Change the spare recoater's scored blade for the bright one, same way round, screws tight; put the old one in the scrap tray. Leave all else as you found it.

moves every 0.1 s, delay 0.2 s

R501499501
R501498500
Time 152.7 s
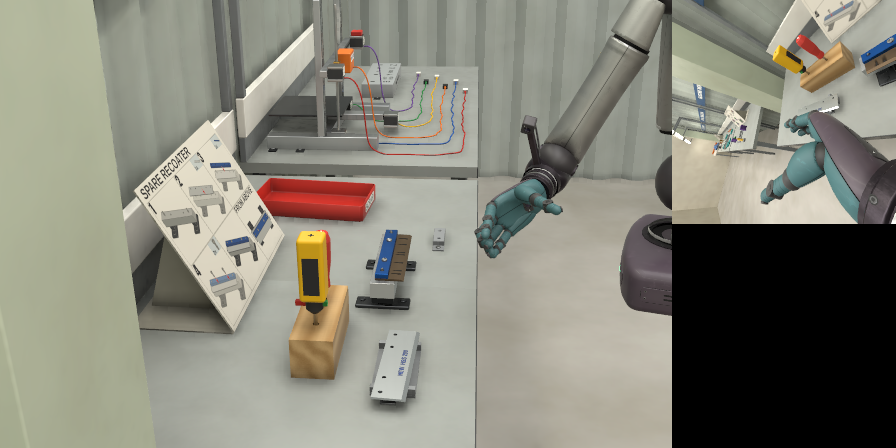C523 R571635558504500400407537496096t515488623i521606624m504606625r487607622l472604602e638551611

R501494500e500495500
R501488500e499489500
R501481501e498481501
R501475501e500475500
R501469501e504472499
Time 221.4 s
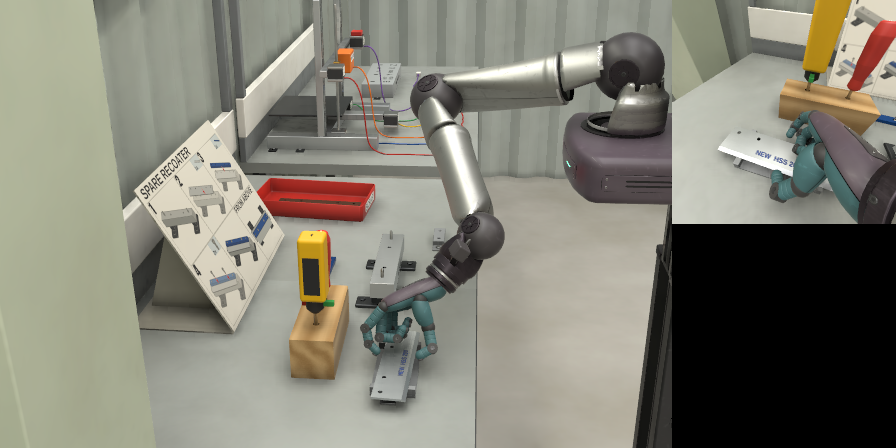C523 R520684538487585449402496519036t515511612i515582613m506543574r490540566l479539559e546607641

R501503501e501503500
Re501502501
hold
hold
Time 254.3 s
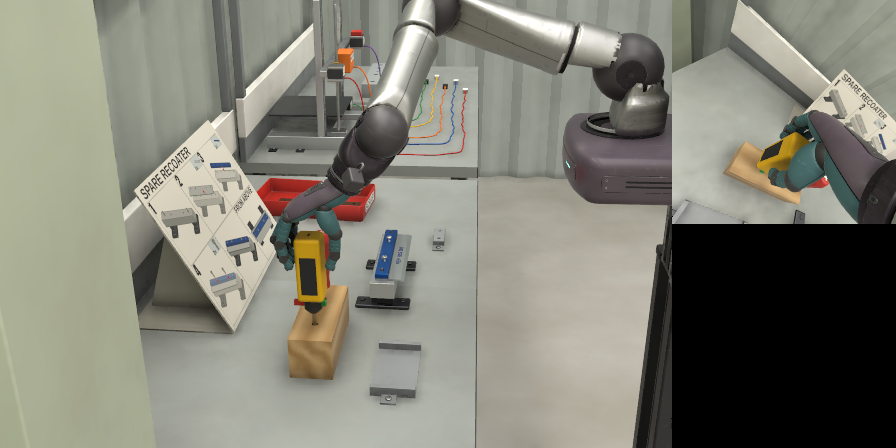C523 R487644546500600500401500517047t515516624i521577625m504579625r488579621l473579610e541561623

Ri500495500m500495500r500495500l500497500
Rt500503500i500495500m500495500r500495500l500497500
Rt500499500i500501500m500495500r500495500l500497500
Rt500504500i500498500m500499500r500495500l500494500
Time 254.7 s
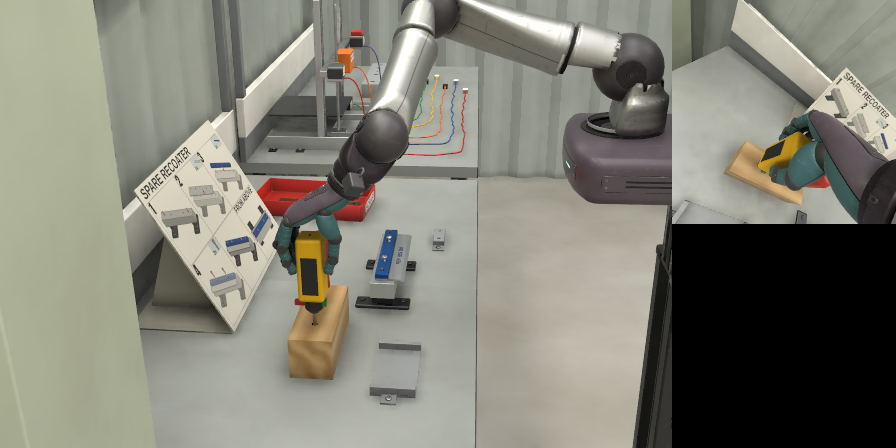C523 R487645546500600500401500517039t515518624i521572625m504573625r488572622l473575610e541561623

Rt501517497i500492498m500498499r500499500
Rt502529493i500486497m500495498r500497499
R501498501t502531491i500485496m500493498r500496499
R501489501t502530491i499483496m500491498l500499500
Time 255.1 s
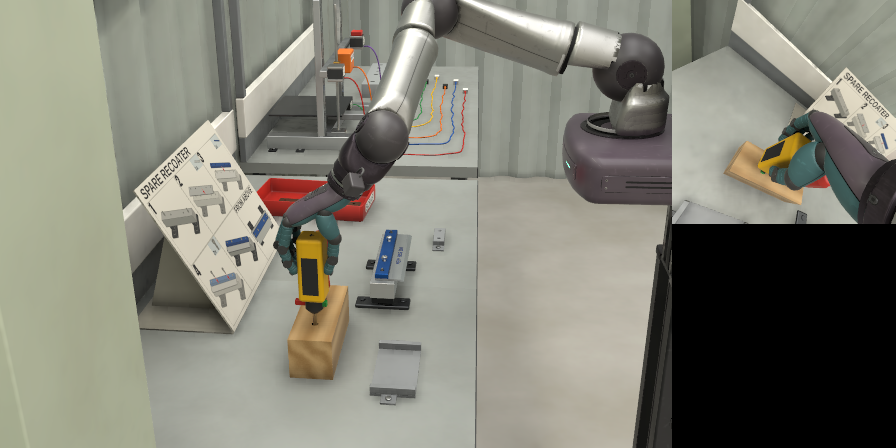C523 R487645546500600500401500517037t516520624i521572625m504572625r488572622l473570610e541561623

R501477501l500498500
R501463501e506483504
R502454501e507481505
R504454501500499500500
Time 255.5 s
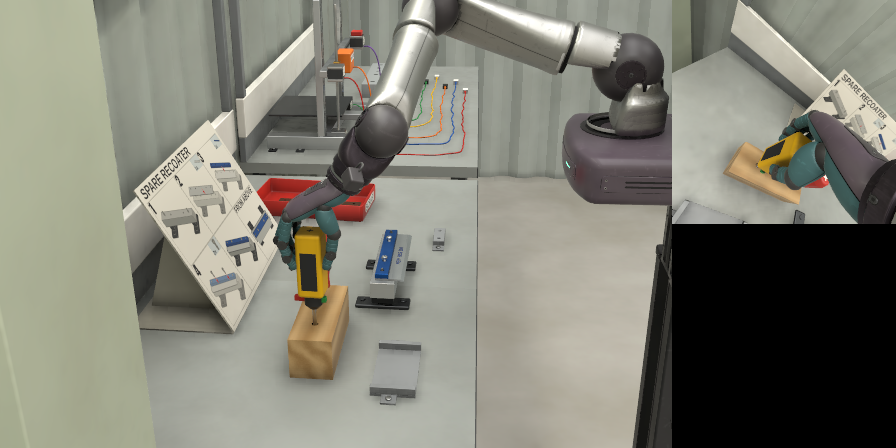C523 R487640546500600500401500517036t516521624i520572625m504572625r487571622l473568610e542558623

R507459502500498500500
R516466507500493500500
R527471514500489500500t500529491i500482495
R538474526500484500500
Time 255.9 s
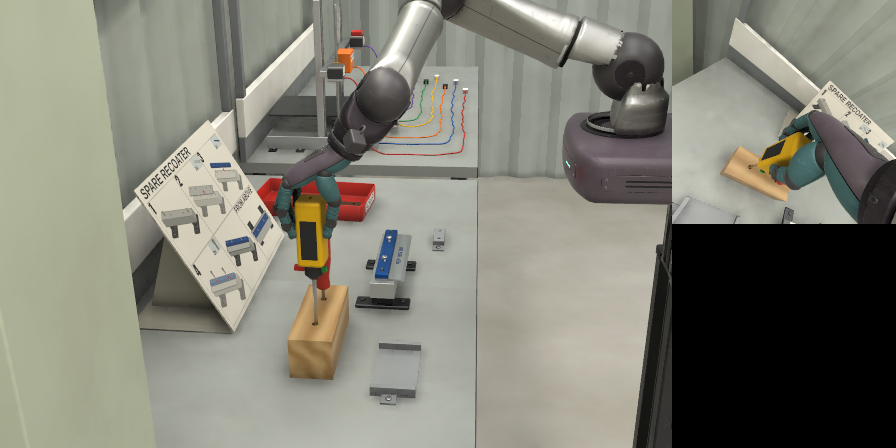C523 R489626547500600500401500513036t516521624i520572625m504572625r487571622l473568610e545552626

R545477538500481500500e533480556
R546481549500480500500e541484566
R544485557500479500500e549489571
R540489562500480500500e556494572
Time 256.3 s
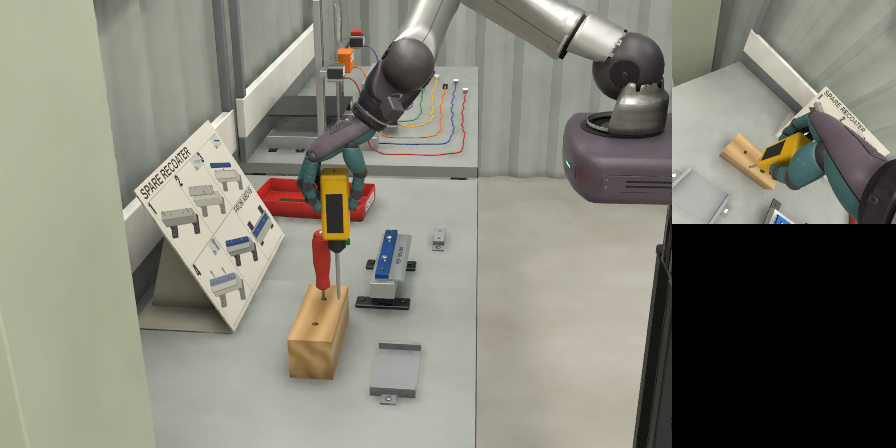C523 R503619558499600500400499493036t516521624i521572625m504572625r487571622l473568610e554545642

R536493565500481500500e562500571
R531496568500483500500e566507567
R527498569500484500500e570513563
R522501566500485500500t499529491m501491497e567518554
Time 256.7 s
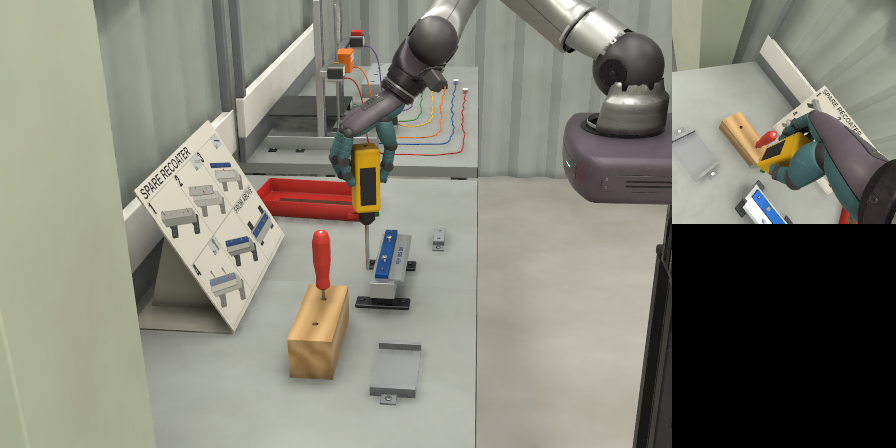C523 R513618576499600500403499475036t516521624i521572625m504572625r487571622l473568610e573544665

R518504560500487500500e562521545
R513507547500490500500
R509509534500492500500
R505507520
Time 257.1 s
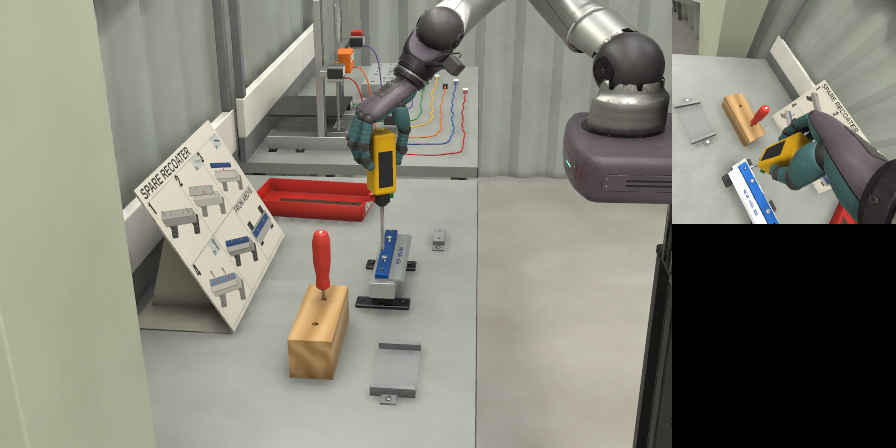C523 R519619597500600500409499460036t515521624i521572625m504572625r487571622l473568610e593550681

hold
R501501504501499500500
hold
hold
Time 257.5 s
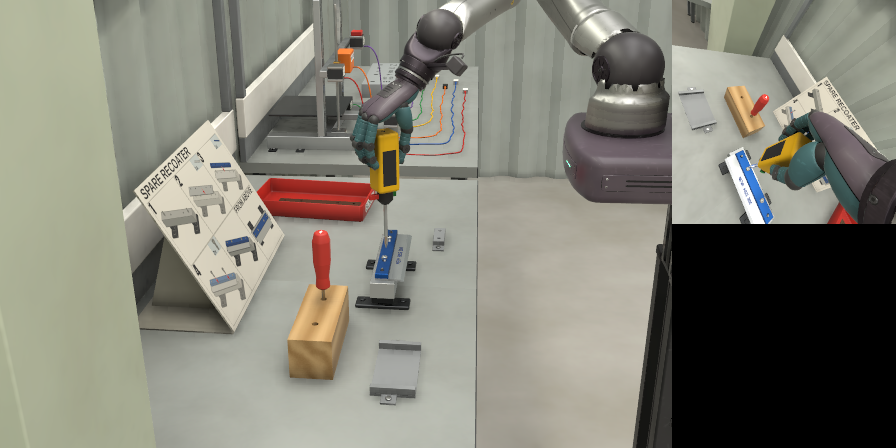C523 R520621601500600500410500456036t515521624i521572625m504572625r487572622l473568610e598553684

hold
hold
R501504499501500500500
R501509499
R501513499502500501500
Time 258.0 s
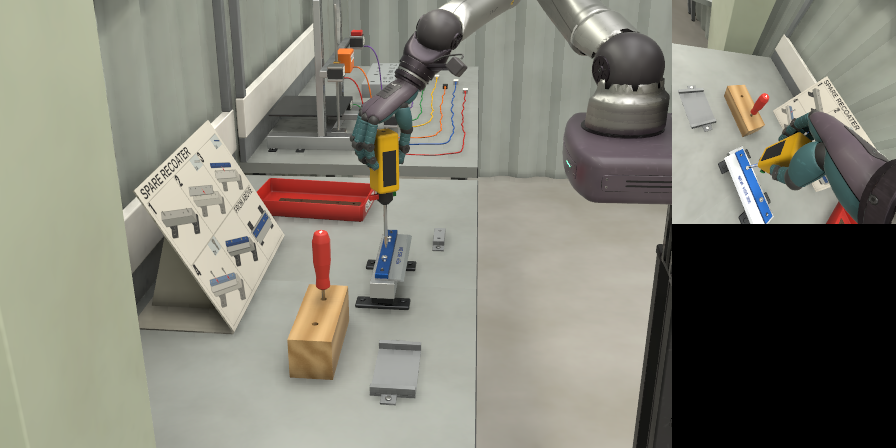C523 R520622601500600500410500457036t515521624i521572625m504572625r487572622l473568610e597553683

R501513499
R501511500
R501510500
R501509500
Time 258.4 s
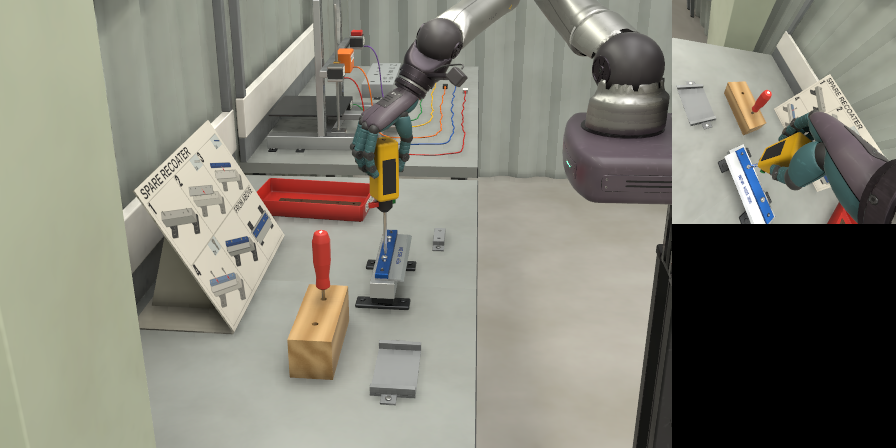C523 R519626601499600502410500456036t515521624i521572625m504572625r487572622l473568610e596554683

R501510500
hold
R501510501i500484496m500492498r501495499
Rt503530491
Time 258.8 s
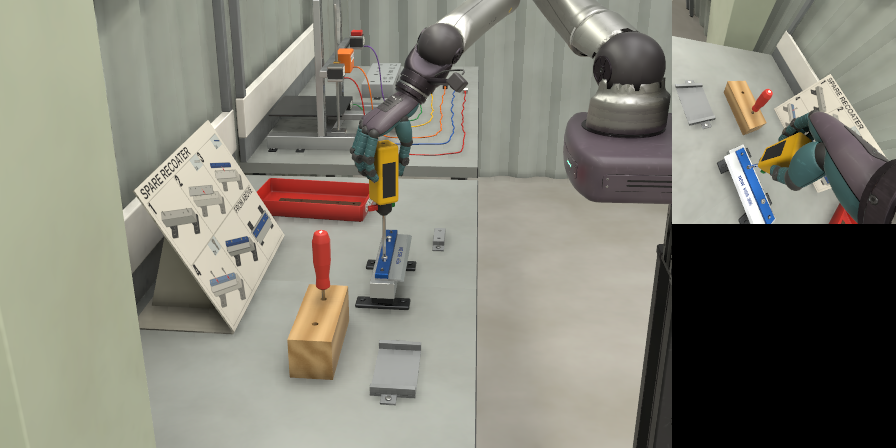C523 R519627600498600502410499456036t514520624i521571625m504571625r487571622l473568610e595554683

hold
hold
R501510501
hold
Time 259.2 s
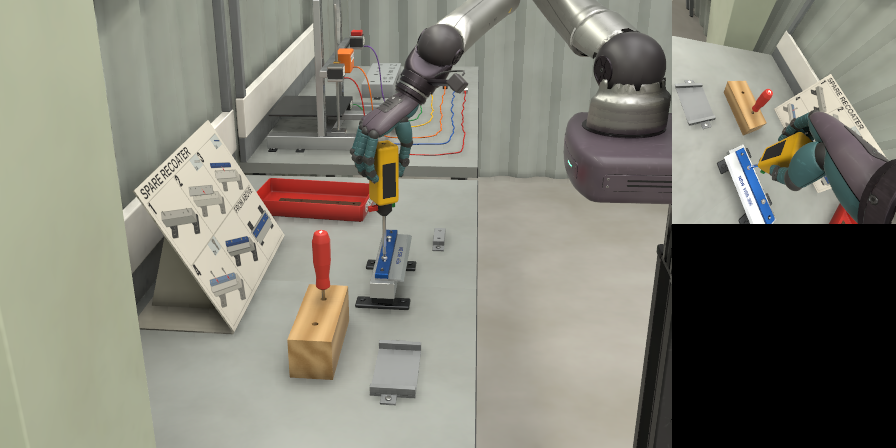C523 R519627600498600502410499456036t516520624i521571625m504571625r488571622l473568610e595554683

hold
R502510502
hold
hold
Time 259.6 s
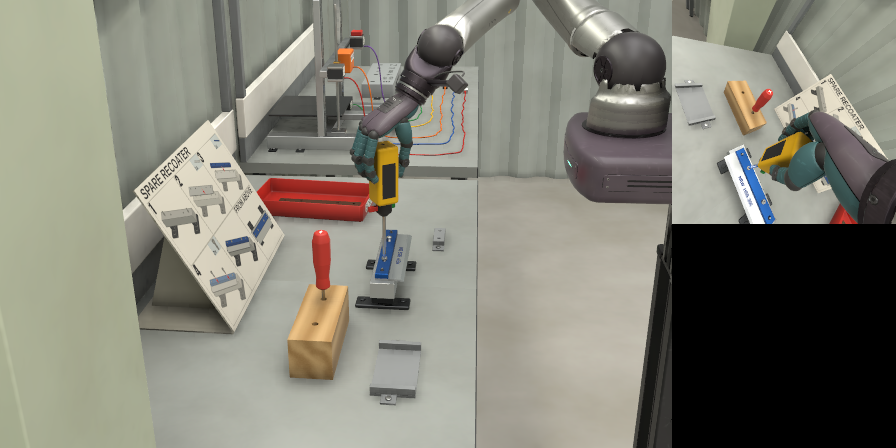C523 R519627600498600502410499456036t516520624i521571625m504571625r488571622l473568610e595554683

hold
R501510501
hold
R501510501
